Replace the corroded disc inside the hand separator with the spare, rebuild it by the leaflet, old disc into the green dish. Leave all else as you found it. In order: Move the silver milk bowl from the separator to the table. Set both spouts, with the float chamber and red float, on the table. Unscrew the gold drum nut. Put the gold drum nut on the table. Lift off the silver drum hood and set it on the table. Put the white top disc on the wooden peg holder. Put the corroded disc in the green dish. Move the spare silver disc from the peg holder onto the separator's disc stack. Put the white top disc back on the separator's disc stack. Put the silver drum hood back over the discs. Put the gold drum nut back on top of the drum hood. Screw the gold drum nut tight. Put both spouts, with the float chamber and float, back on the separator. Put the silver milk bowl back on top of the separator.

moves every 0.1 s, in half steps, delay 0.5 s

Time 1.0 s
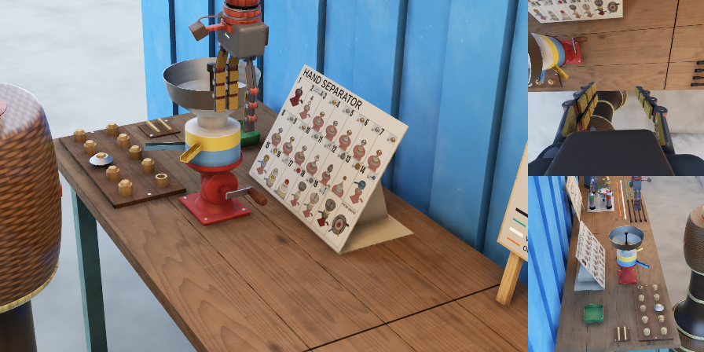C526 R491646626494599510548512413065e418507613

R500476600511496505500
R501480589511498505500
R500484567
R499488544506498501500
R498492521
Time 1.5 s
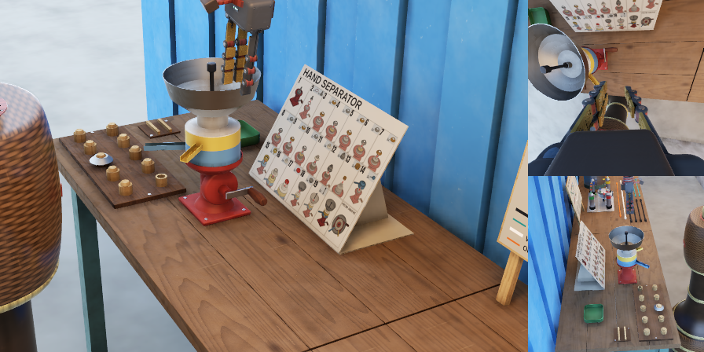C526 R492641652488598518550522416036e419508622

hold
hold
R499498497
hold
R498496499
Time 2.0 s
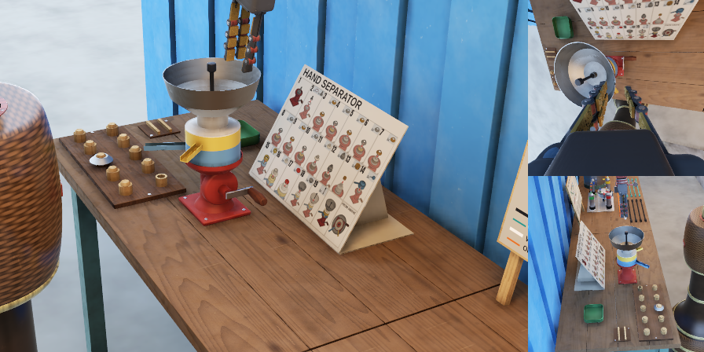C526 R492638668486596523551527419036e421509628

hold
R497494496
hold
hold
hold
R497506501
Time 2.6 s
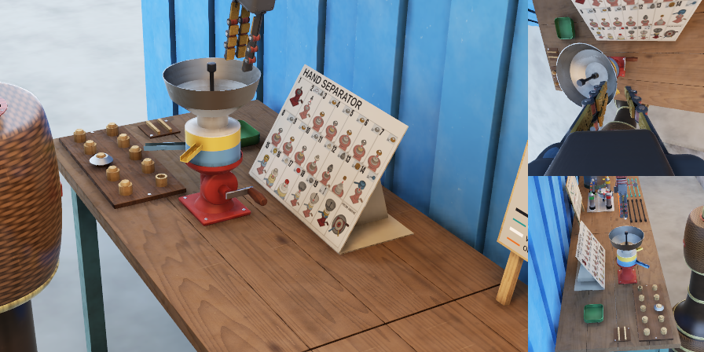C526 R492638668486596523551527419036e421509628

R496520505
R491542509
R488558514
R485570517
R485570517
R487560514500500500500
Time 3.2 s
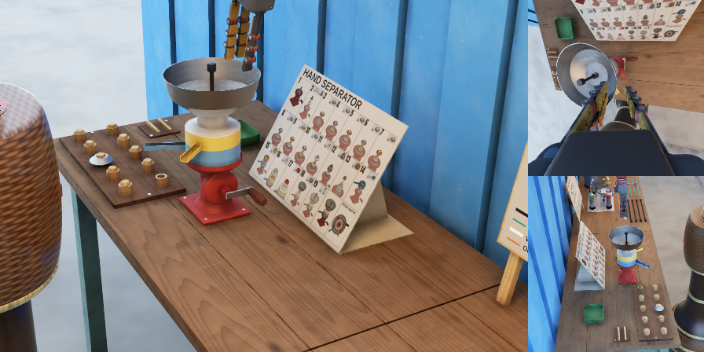C526 R492639668486596523551527419036e421509628

R491544509
R493530505
R492520503
R496510500
R498502499
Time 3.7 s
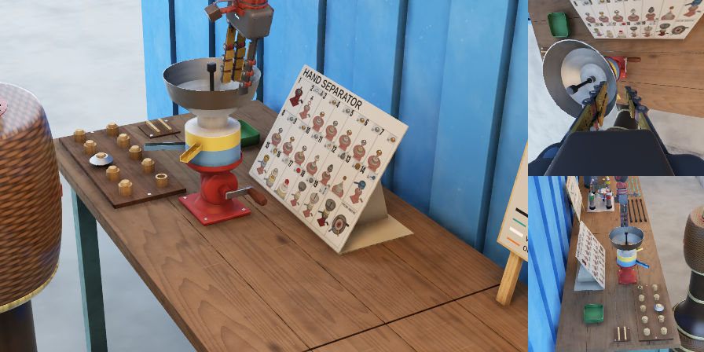C526 R489657672485596523551527419036e428517632

hold
R498496499500500500464
hold
hold
hold
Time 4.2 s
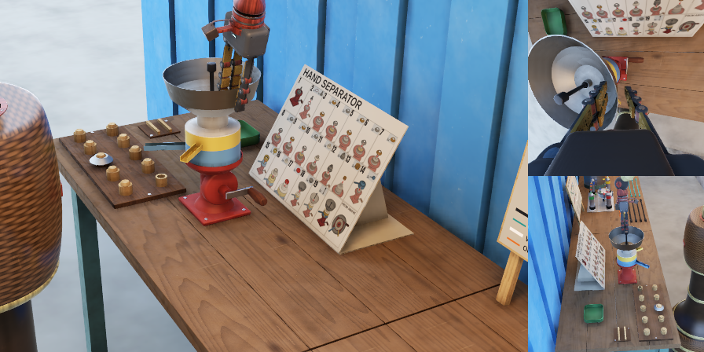C526 R488662673485596523551527419036e430519634

hold
hold
hold
hold
hold
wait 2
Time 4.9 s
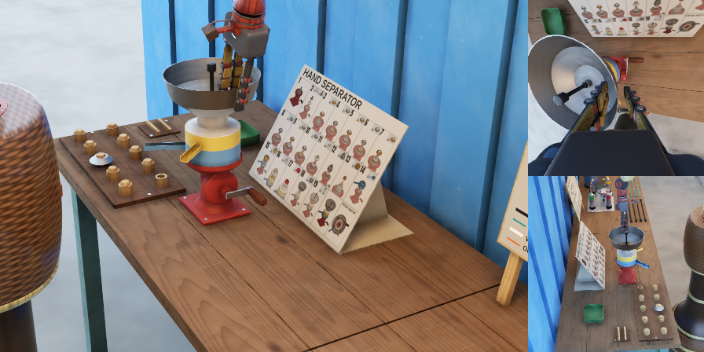C526 R488662674485596523551527419025e430519634

hold
hold
hold
hold
hold
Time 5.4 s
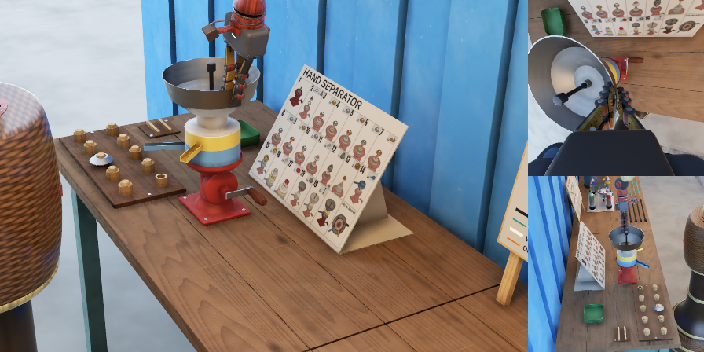C526 R488662674485596523551527419005e430519634

hold
hold
R499488497
R497478496
R500464491
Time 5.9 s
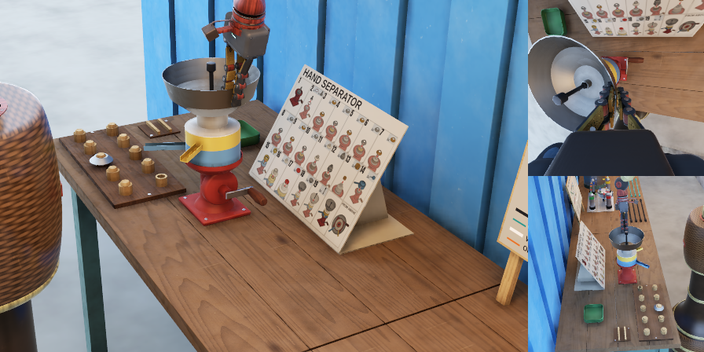C526 R488662674485596523551527419004e430519634

R503458481
R511462463504504502500
R517476444502508501500
R525488423502510501500
R531496406502510501500
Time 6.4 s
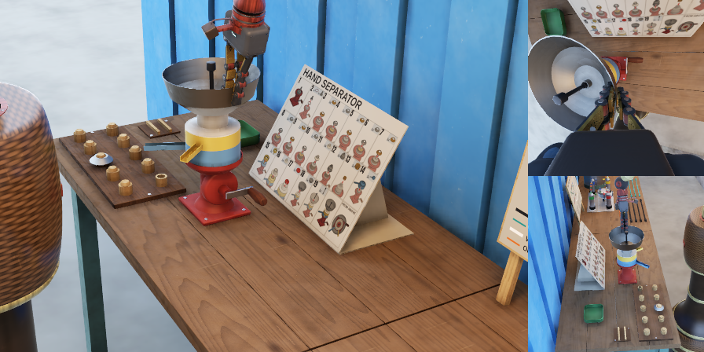C526 R488659673486596522551526418004e428517633

R534500394502514501500
R534500390500516500500
R532506389500516500500
R531516392500516500500
R529536401500518500500
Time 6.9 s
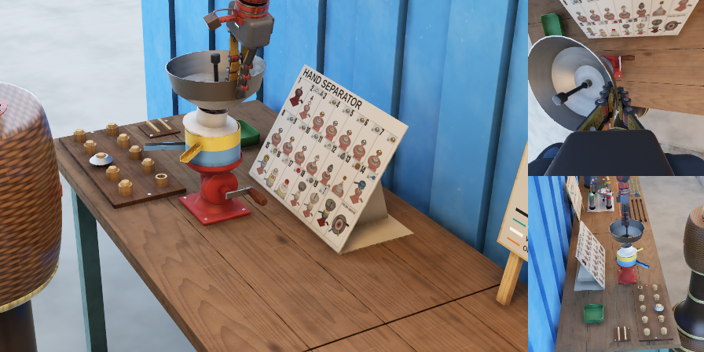C526 R493655658487596524546527416004e428515625

R527554409500520500500
R522572419500520500500
R520582427500520500500
R520586432500518500500
R520588432500518500500
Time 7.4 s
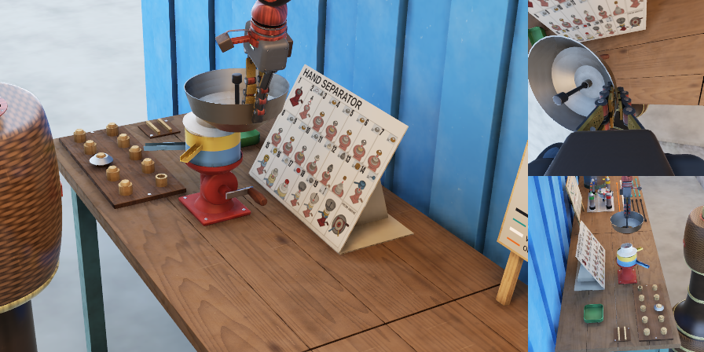C526 R502659630491596526533527410004e434519611

R518588431501516498500
R518588431501516498500
R517586433501514498500
R517586437500514500500
R514586453
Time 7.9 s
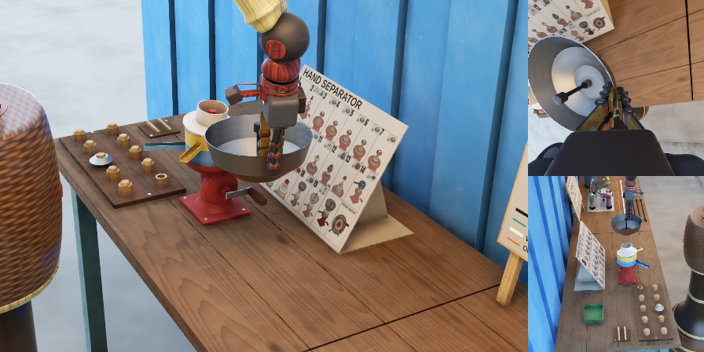C526 R508678612494596527519527406004e446533600

R509586469501506498500
R502576487
R497562496
R497544501
R496530503
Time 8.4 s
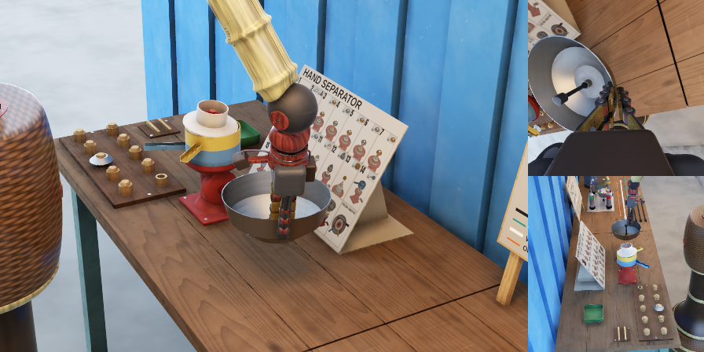C526 R513702594497596527506527404004e455552589

R497520501
R497514501
hold
R497498501
hold
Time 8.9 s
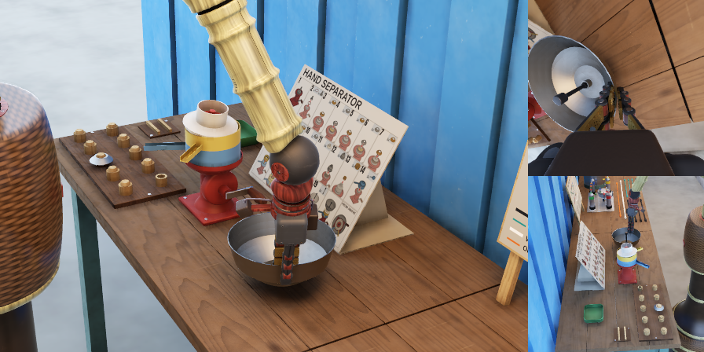C526 R514719591498596527505527404004e460565587

hold
R497498501500500500530
hold
hold
hold
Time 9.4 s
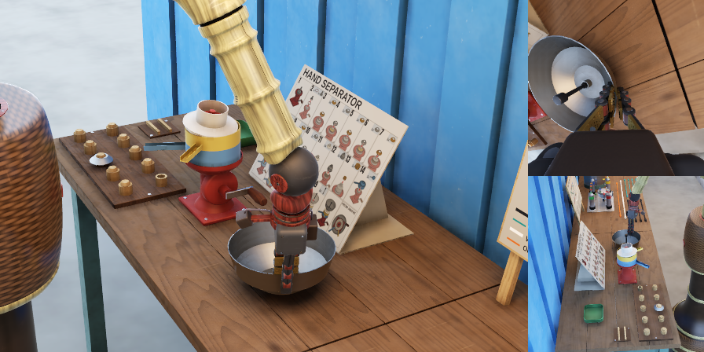C526 R514722591499596528505528404004e460567586

hold
hold
hold
hold
hold
hold
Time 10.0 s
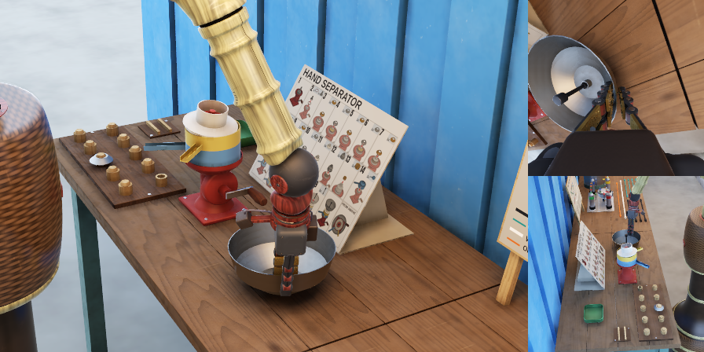C526 R514722592498596528505528404019e460567586

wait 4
R496496503
hold
R496496503
hold
hold
R496484498
R498468495
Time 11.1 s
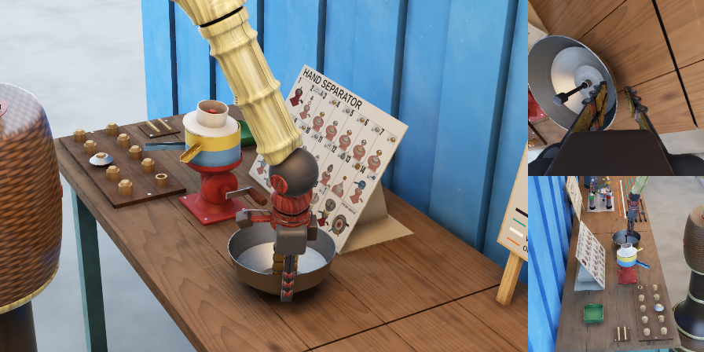C526 R514722592499596528505528404036e460567586

R500444487
R498430481
R499430484
R495440497500498500540
R491450518498498499540
R484454541497496501540
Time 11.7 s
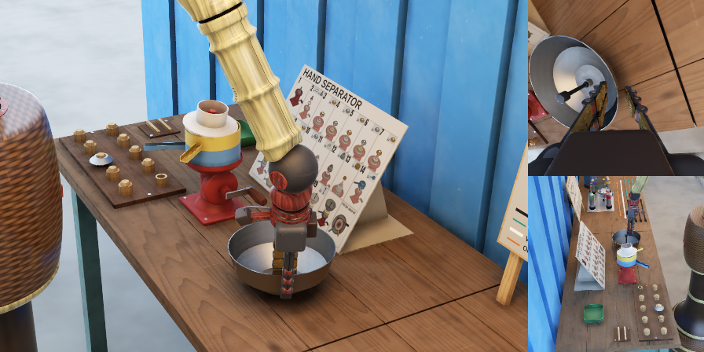C526 R514719591499596528505528404036e459563586

R474452567496494500540
R465446585494490499540
R460442594494488499540
R461444597494486499540
R461444597494486499540
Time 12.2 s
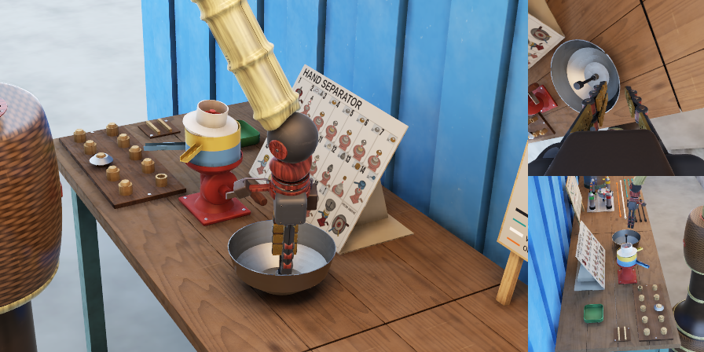C526 R513704591499596527506527404036e454550589

R461444597492486498540
R461444597492486498540
R461444597494486499540
R461444597494486499540
R461446597492486498538
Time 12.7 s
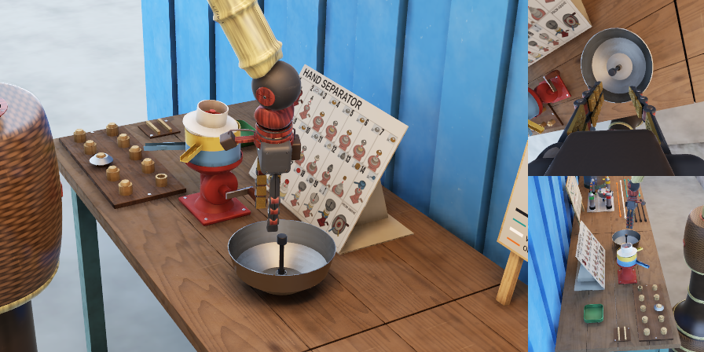C526 R505691613498598521516521403063e446535606

R461448597492486498500
R462450600492484498500
R461458601494484499500
R460468603494486499500
R458480604494488499500
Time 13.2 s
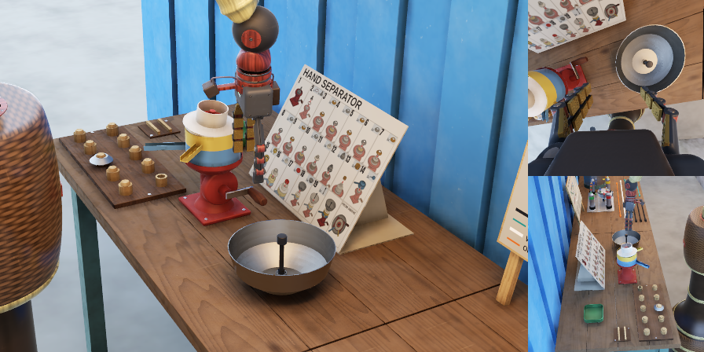C526 R496677638498599513528513405107e434522622

R458488604494488499500
R460492605496490498500
R460494603496490498500
R466502588498492499500
R473514565499494502500
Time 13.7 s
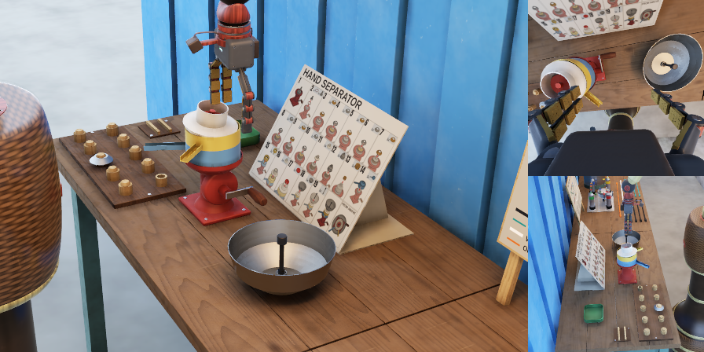C526 R486667665499600505540505408132e424517638

R485524535
R495524515502498501500
R497514501
hold
hold
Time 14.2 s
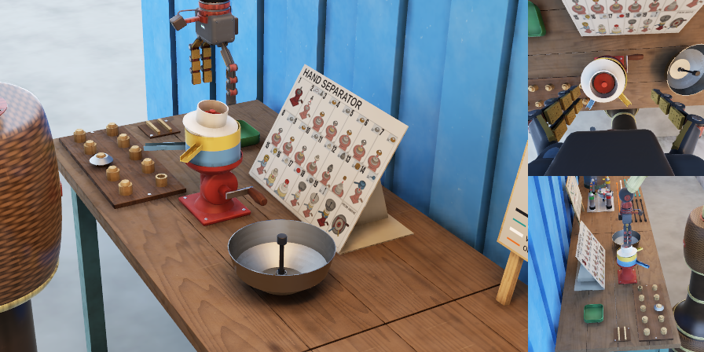C526 R476667691500600499547499412132e420519652

R499496497
hold
hold
R502498496
R503498495
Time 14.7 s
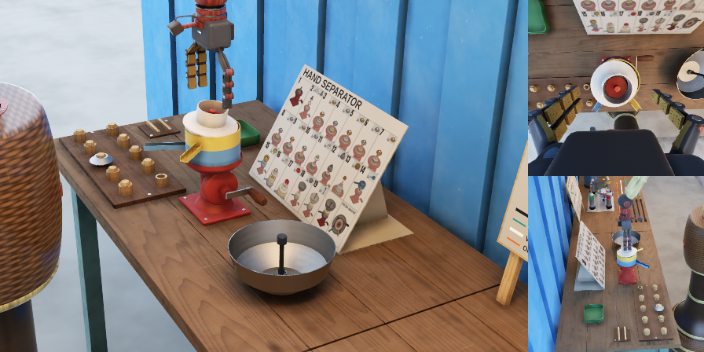C526 R475671694500600500549500413132e421521654

hold
hold
hold
R498502495503500504460
R498508495505500507460
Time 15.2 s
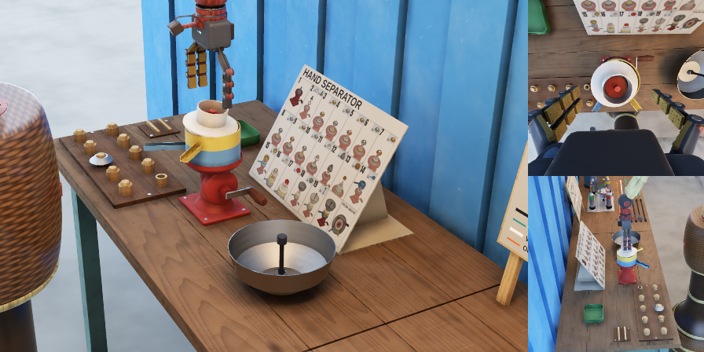C526 R476672694500600500549500413132e422522654

R500516496510502512460
R500518496514502513500
R498516495514500513460
R498510495510500512464
R497504496
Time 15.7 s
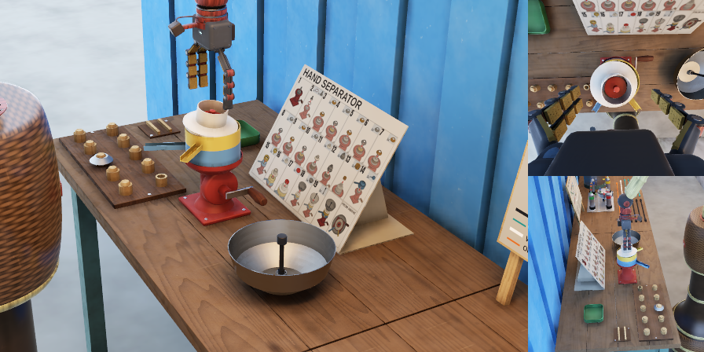C526 R475673694497600502549503413131e423522653

hold
R499498497
hold
hold
hold
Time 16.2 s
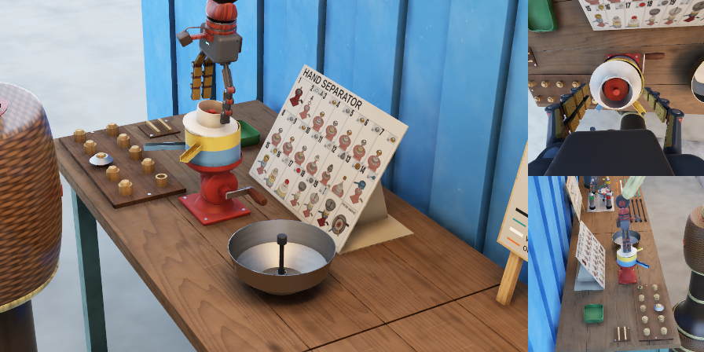C526 R476677693487599510547515413093e428526651

hold
hold
R495496496
hold
hold
hold
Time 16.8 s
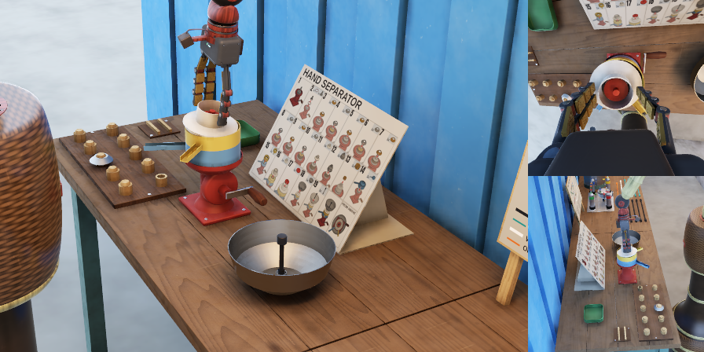C526 R476677693488599510547515413084e429526651

R499498497500500500470
hold
R499496497
hold
hold
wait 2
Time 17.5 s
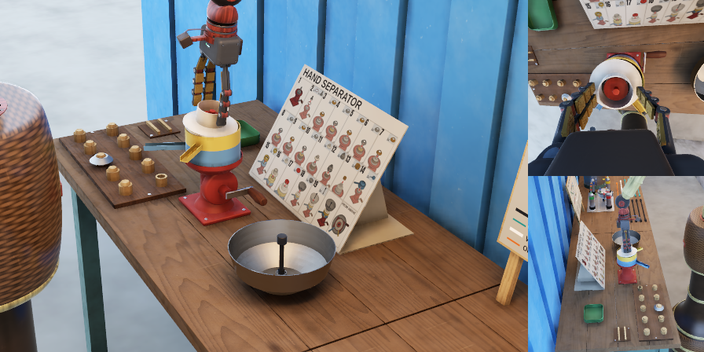C526 R475677693488599510547515413084e428526651

hold
hold
hold
hold
hold
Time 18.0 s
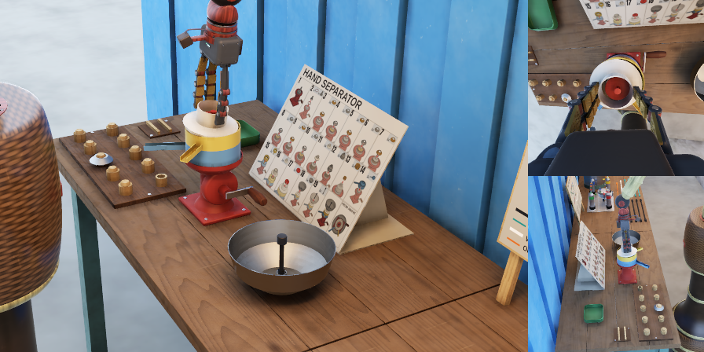C526 R475677693488599510547515413067e428526651

R499494497
R499490497
R499488497495500493500
R498488499489500486500
R497490501486500482500
R499490502486500482500
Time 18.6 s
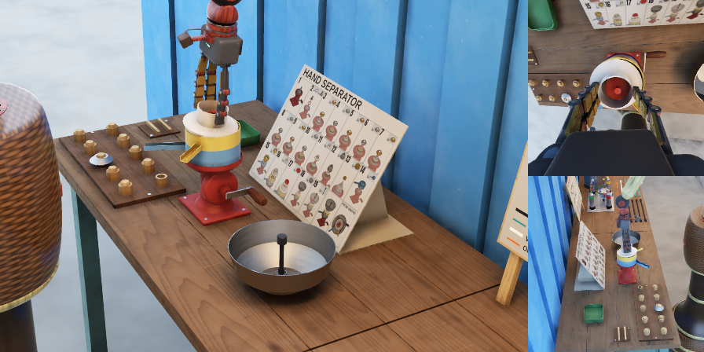C526 R475677693488599510547515413066e428526651

hold
hold
R500496496500500500500
R499496497
hold
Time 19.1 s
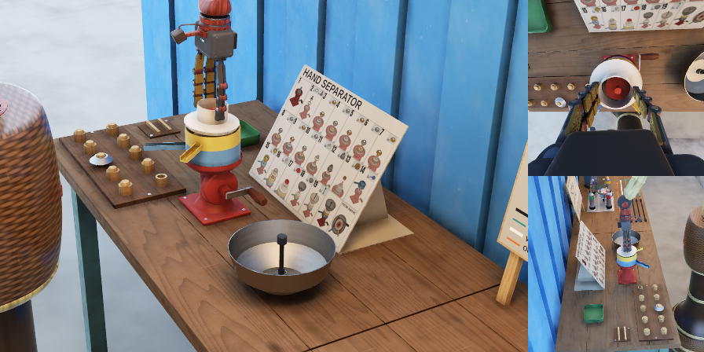C526 R475675694499600500548501412066e423523654

hold
hold
hold
R499496497
hold
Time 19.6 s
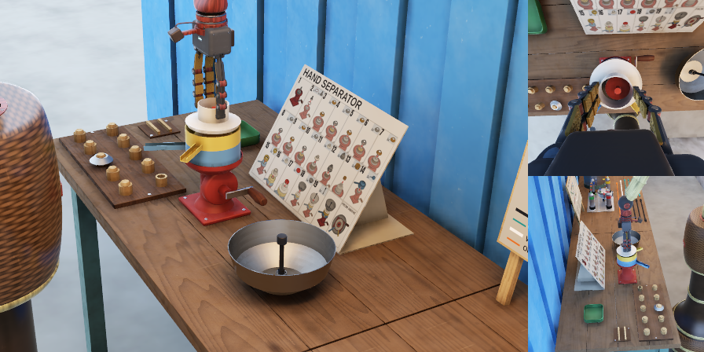C526 R475675694500600500548500412066e423523655

hold
R498500499
R499504497
R497508496
R499508497
R499508497
R499506497
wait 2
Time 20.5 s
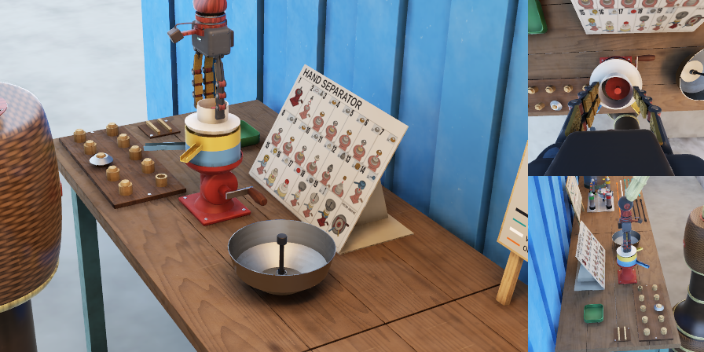C526 R475676694500600500548500412066e423524655

hold
R499498497500500500540
R499498497500500500540
R499498497500500500540
R499498497500500500540
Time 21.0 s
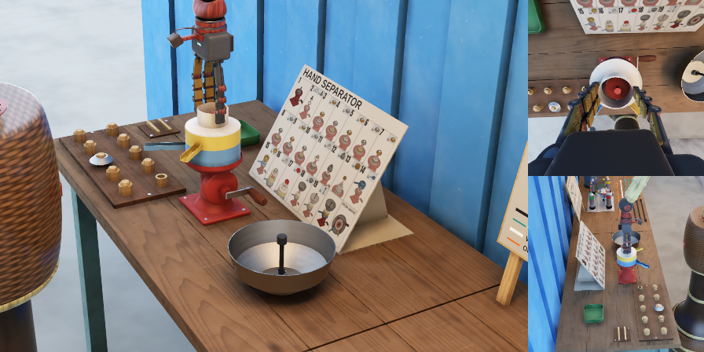C526 R475678694500600500548500412066e424525656

R499498497500500500540
R499498497499500502540
R499496497500500500540
R499496497500500500540
R497496496500500500540
R499496497500500500534
hold
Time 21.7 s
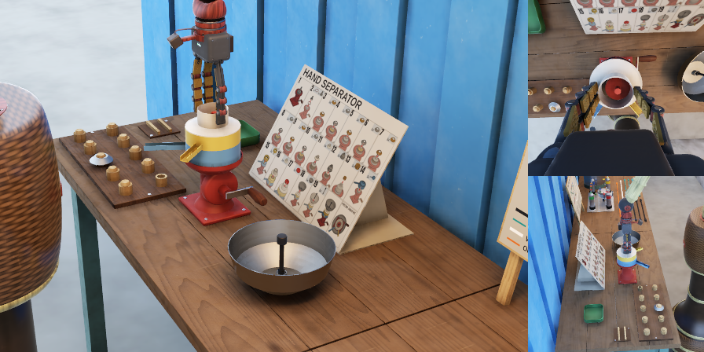C526 R475678694500600500548500412085e424525656

hold
hold
hold
hold
hold
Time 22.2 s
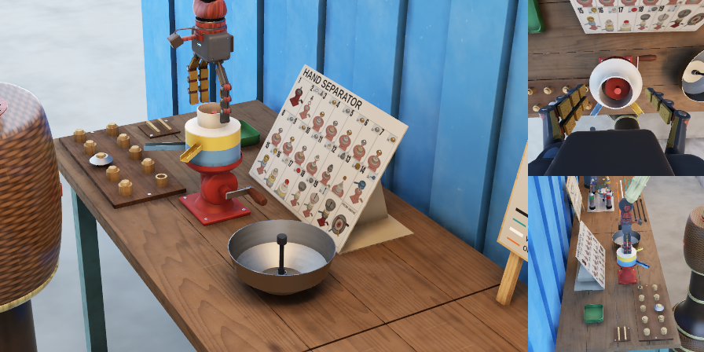C526 R475678694500600500548500412128e424525656

R499508497
R501524498
R499550497
R499568497
R499572497
R499562497
R497546496
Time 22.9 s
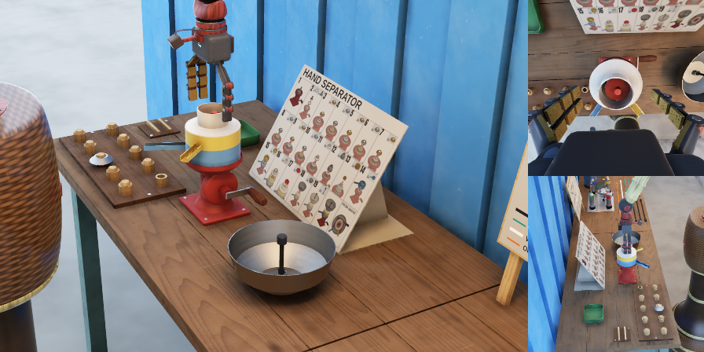C526 R475680694500600500548500412132e425527657

R497530496
R499512497
hold
hold
R499498497500500500480
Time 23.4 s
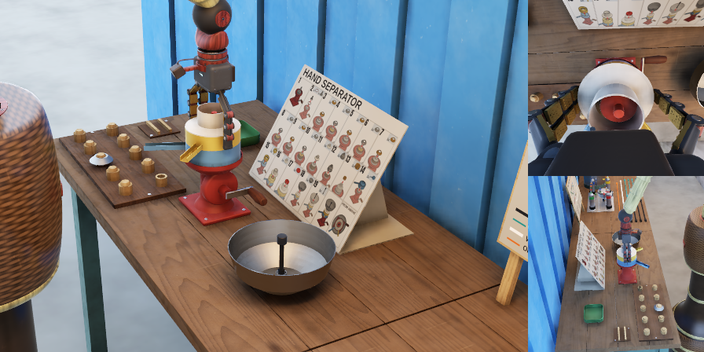C526 R475697694499600500548500412132e432538661

R499498497
hold
hold
hold
hold
hold
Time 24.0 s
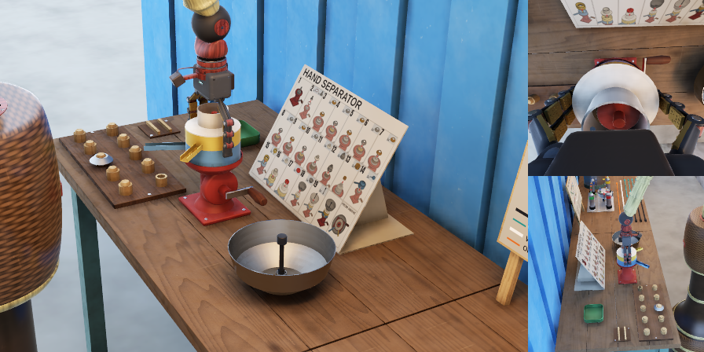C526 R475699694500600500548500412131e433540662

hold
hold
hold
R499488497
R499478497
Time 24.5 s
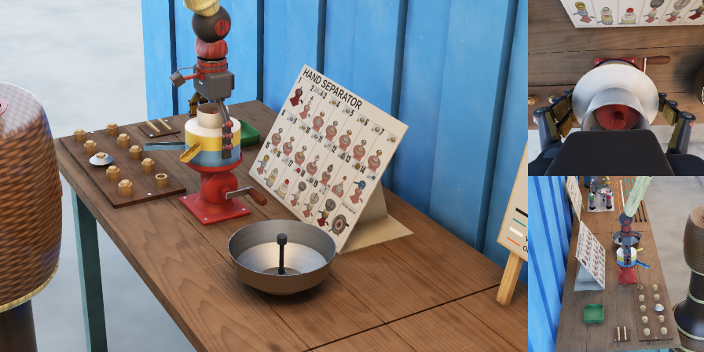C526 R475699694500600500548500412121e433540662

R499460497
R499446497
R501424498
R499412497
R499412493
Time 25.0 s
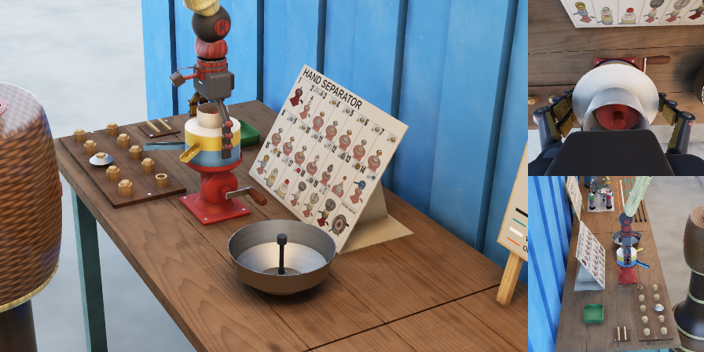C526 R476698694500600500548500412121e432538662

R501424485
R502446468500506500500
R504466451500514500500
R505486427499522502500
R506496411499530502500
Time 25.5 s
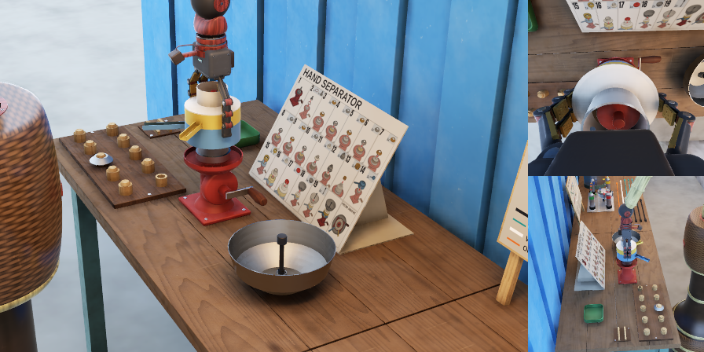C526 R475682694500600500548500412121e425526656

R505506404500534500500
R503512408498538499500
R502522419498538499500
R501536429498538499500
R503552439498538499500
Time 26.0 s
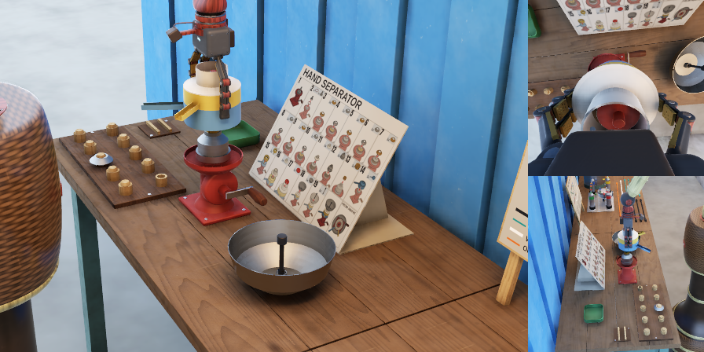C526 R476673680500600501534501406121e423520646

R503566444498538499500
R502578445498538499500
R501588447498536499500
R499598453500528500500
R500604464501518498500
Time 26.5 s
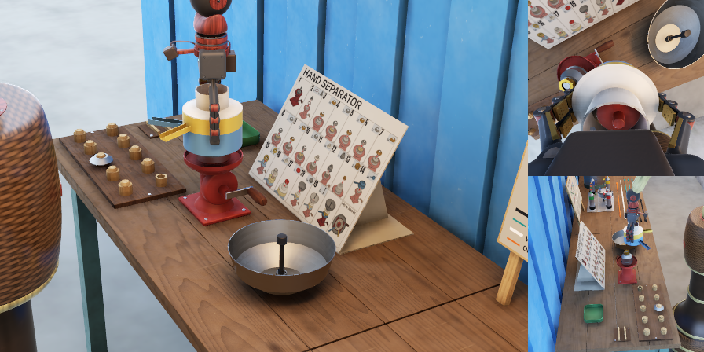C526 R477681660500600501501501400121e428522638

R497606479
R497600492499502497500
R498586499
R499568502
R497546501501500498500
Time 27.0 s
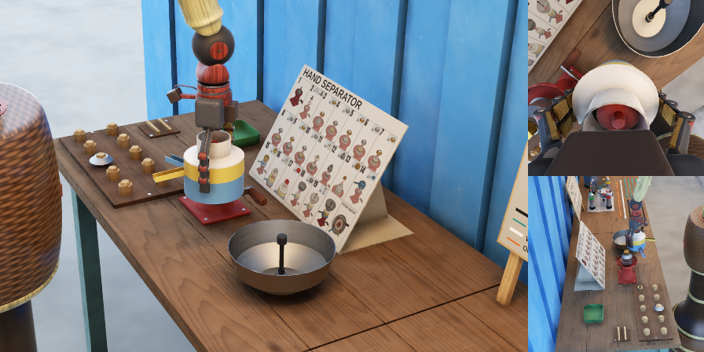C526 R478705648499600500473500404121e442539636

R496532500
R498520499
R498514499
R500506500
hold
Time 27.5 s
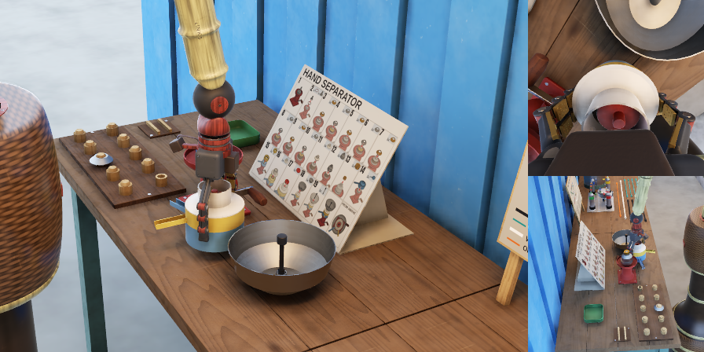C526 R478726647499600499472499404121e451557638

hold
R498496499
R498498499500500500511
hold
hold
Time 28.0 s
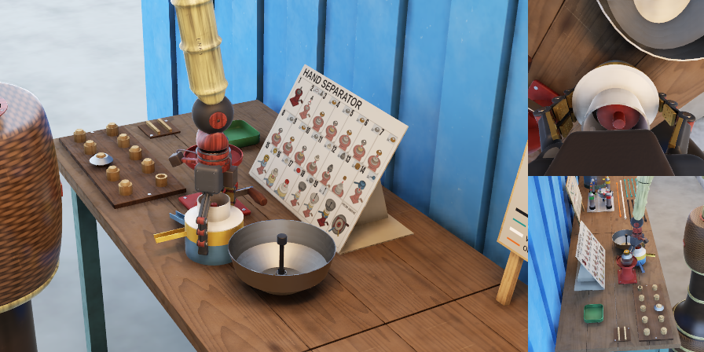C526 R478730647500600500472500404121e452560639

hold
hold
hold
hold
hold
